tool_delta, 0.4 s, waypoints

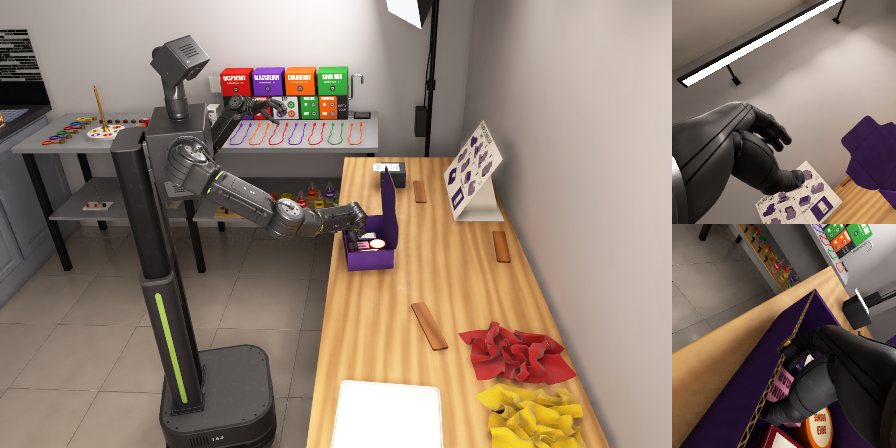R 40 1012 1570, 14 99 1, -8 0 100, 48, tips 13 7 105, 20 67 105, 5 69 105, -8 36 47, -18 35 43. L -237 656 1928, 72 57 -40, -50 82 28, 32, tips 12 -18 104, 18 -61 105, 4 -62 105, -11 -62 102, -23 -64 91. Base. Camera 1037, -2 51 86, 100 3 0

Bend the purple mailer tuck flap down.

R489500436500499501498t500502500i500500500m499499500r500498505l500499503 L500500500500501501500t500500500i500500500m500501500l500500500 B500500500
